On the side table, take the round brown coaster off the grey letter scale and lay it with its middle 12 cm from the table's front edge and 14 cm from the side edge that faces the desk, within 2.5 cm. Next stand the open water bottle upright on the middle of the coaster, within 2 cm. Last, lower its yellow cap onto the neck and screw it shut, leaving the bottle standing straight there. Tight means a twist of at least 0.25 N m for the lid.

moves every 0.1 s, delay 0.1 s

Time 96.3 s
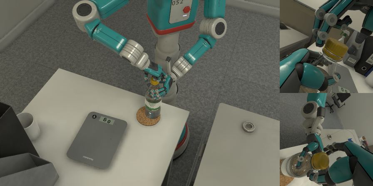C550 R516690427500600500600500504046t510503582i516559583m504559583r494526543l486526539e459644456 L513703426403517481481501598021t513487581i514458582m503453583r492445580l482439571e576679487

Lt497472490i499511496r500506499
hold
hold
hold
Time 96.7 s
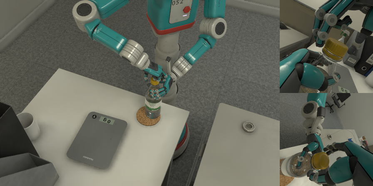C550 R516690427500600500600500504046t510503582i516559583m504559583r494526543l486526539e459644456 L513703426403517481481501598021t513487581i514458581m504453582r492446580l482439571e576679487

hold
hold
hold
hold
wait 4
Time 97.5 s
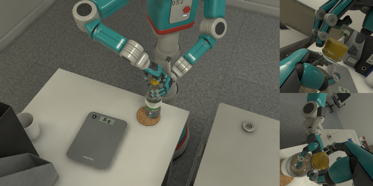C550 R516690427500600500600500504046t510503582i516559583m504559583r494526543l486526539e459644456 L513703426403517481481501598021t513487581i514458581m504453582r492446580l482439571e576679487

hold
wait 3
R502499503t500506500i500495500m500493500 Lm499511495
R504499504t500511500i500490500m500488500
Ri500490500m500488500
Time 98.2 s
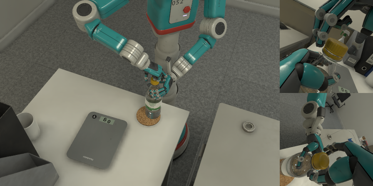C550 R516690427500600500600500504044t510504582i516558583m504557583r494526543l486526539e459644456 L513703426403517481481501598021t512487581i514458581m503453582r492446580l482439571e576679487

Rt500510500i500489500m500494500
Rt500498500m500499500
Rt501506499i500496499m500495498
Rt502522493i499490496m500488495r500501499l500500499
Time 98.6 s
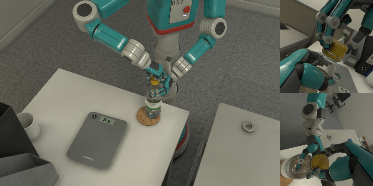C550 R517690428500600500600500504027t509511583i516547584m504549584r494526543l486526539e459645456 L513703426403517481481501598021t512487581i514459581m503453582r492446580l482440571e576679487

R500500501500502500500t503530489i498487495m499485494r500500498l500500498
R500499501500515500500t503528489
R501499501499528501500t503528489i498486496m499484494r500500498l500500498
R501500501499535501500t505529488m500483493r500500498
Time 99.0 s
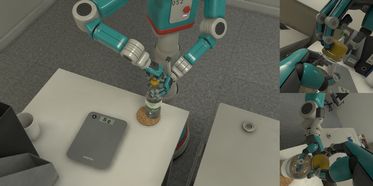C550 R517690428500600500600500496024t509513582i516546582m504548583r494526542l486526538e458643457 L513703426403517481481501598020t512487581i514458581m503453582r492446580l482440571e576679487

R501499501500534500500t508532486i497484495m500480492l500500498
R501499501500522499500t511535482i496484493m499479490r500500498 Lt496473490m501511495l497508502
Rt513534483i496485494
Rt516533484r500500498l500501499
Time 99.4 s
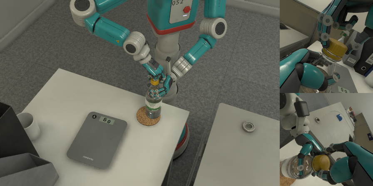C550 R517690428500600500589500455022t502514581i517544582m507548583r494526539l486526536e456640459 L513702426403517481481501598020t512486581i514459581m503454582r492446580l482439570e576679486

R499499500t516534483i497484494m499478490r500501499 Lt497475491r500506499l498509502
hold
hold
R499499500500504501500t516532484i497485494m497480491r500501499l500501499
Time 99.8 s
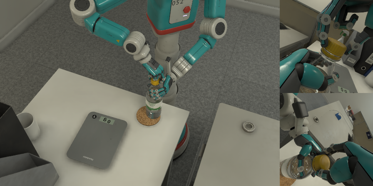C550 R518690428500600500589500454023t503514582i516545583m506549583r494527538l486527535e456640459 L513702426403517482482501598017t511485581i514460581m504455581r492447580l482439570e576678486

R499499500500507500500t517531485
R499499500500508500500t516530486i497486495m500481492
R499500500500508501500t505530484i498485494m505480490 Lt497477492r500506499l497510502
Rt495512492i499488494m503483491
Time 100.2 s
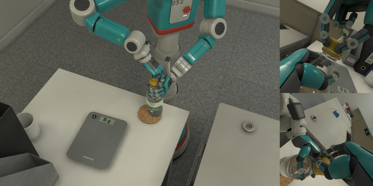C550 R518690427501600500586499449000t520533575i514539581m500544582r494528537l486528534e456640459 L512702426403517482482501598016t513484581i514460581m504456581r492448580l482440570e575679486

R499500501500502501500t491479512i502505502m500500501r500499505l501498504 Lt501473489i500510496m499506498r500504500l500508502
Rt493477512i504507503
Rt492479510i505508503m499501502l500499503
Rt491479508i502502501l500500501 Lt498475490r500505499l498507502
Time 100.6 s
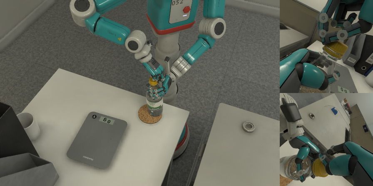C550 R518690427501600500583499445000t518537575i514542582m504544583r494527541l486526537e456640459 L512703426403517481481501598016t515484581i514460581m503456582r492448580l483440571e575679487

Rt489476508i500499500m500498500r500500501l500500501
R500500501500500500500t488473507i499498499 L501499501500500500500
Rt486471505m500499499r500500501l500500501
Rt486470503l500500501
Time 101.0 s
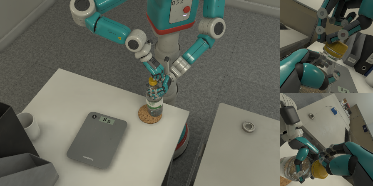C550 R518689427501600499583499445001t516533578i516543583m504543583r494527542l486526538e456640459 L512703426403518481481502598016t515484581i515460581m503456582r492449580l483440571e574679487

Rt486474501r500500501
Rt486480499 Lt498476491i499511496m501508497
R500496502t495485496i500511500m500512499 Lt496481494i499507498m501506498l500506502
R501487502t506496500i500516501m500518499 L501498503t496485496i499505499m500505498r500503500
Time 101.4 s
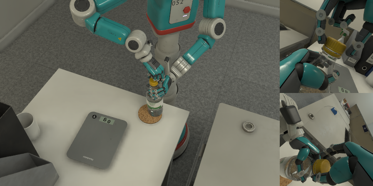C550 R518690427501600500583499445031t502503582i516543583m504544583r494527543l486526539e456640459 L512702425403518481481502598015t514483580i514460581m503456582r492449580l482440571e575679487

R501482503500494500500t509502501i500514500 L501497503t495487497m500503499
R502484503500483500500t507506502m500506500 L501498504t496488498i500504499l501506502
R502490504500473501500m500499500 L502498505t497489498i500503499m500502499l502505501
R502496504499466500500 L503498505i500502499r500502499
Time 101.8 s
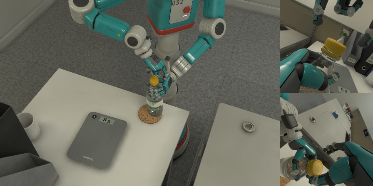C550 R518684428501600500589499454049t509501582i516558583m504561582r494527543l486526539e456637459 L512702426403518481481502598017t512485581i514459581m503456582r492449580l481439571e575679488

R502499504499463500500 L503499505t498489498i500501500m500501499
R501499504500462500500 L503499504l501506501
R501499505500462500500 L502499504t500490498m500502499r500501500
R502500505500462500500 L502499504
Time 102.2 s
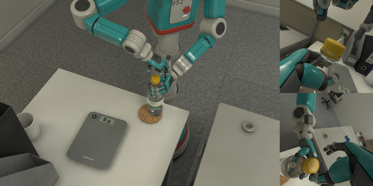C550 R519683429500600500600500503047t510502582i516559583m504559582r494527543l486526539e458642456 L513702427403518481481502598018t511485581i514459582m503456582r492448580l482440571e577680489

R502500504499463500500 L502499505
R501500504499463500500 L503499505t501491499
R501500504499467501500 L503499505500499500500
R501500504500475501500 L503499504t502491499l500506502
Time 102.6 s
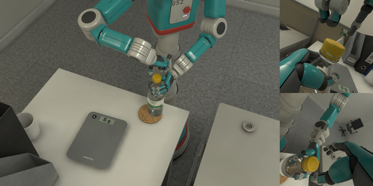C550 R519683430501600500584499554046t510502582i516559583m504559582r494527543l486526539e465649451 L514702428403517481481502598017t510485581i514459582m503456582r492448580l482440570e578681491

R500499503500484500500 L502499504
hold
hold
Ll501505501
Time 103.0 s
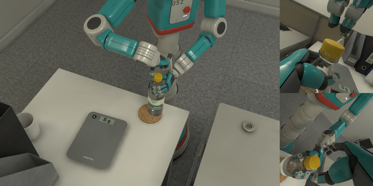C550 R519683430501600500568500574046t510502582i516559583m504559582r494527543l486526539e469652448 L515702429404518480480502598017t512485581i514460582m503456582r492448580l482440571e578682492

hold
hold
Lt501491498l500506502
hold
